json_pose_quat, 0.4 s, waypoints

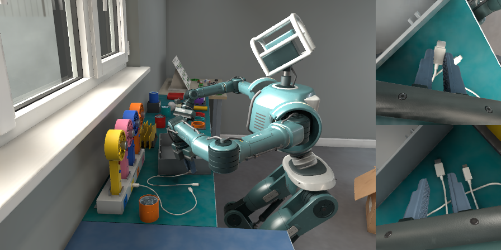R 464 -301 63, 30 50 -81, 87 -50 1, 28. L 395 106 55, -26 -16 -95, -65 76 5, 15. Base. Camera 402 1183 631, 1 -94 -34, -100 -2 2
{"right": {"position": [0.464, -0.301, 0.063], "rotation": [0.147, -0.824, -0.478, -0.267], "gripper": 0.028}, "left": {"position": [0.395, 0.106, 0.055], "rotation": [0.154, 0.349, -0.924, 0.028], "gripper": 0.015}, "base": [0.000, 0.000, 0.000]}

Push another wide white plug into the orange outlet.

{"right": {"position": [0.464, -0.301, 0.062]}, "left": {"position": [0.430, 0.101, 0.081], "rotation": [0.089, 0.590, -0.803, 0.022], "gripper": 0.000}}
